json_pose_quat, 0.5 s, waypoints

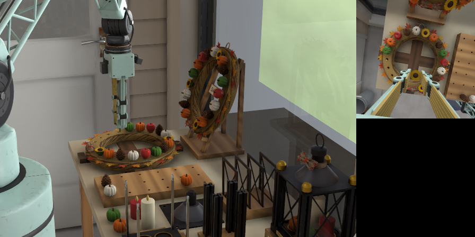R 781 -458 142, -3 1 -100, -100 -4 3, 34. Base. Camera -1123 -53 858, 89 -29 -35, -31 -95 1
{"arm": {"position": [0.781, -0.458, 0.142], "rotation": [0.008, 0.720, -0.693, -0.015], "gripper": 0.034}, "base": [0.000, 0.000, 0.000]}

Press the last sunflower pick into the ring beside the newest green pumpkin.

{"arm": {"position": [0.916, -0.481, 0.123], "rotation": [0.003, 0.750, -0.662, -0.004], "gripper": 0.000}}
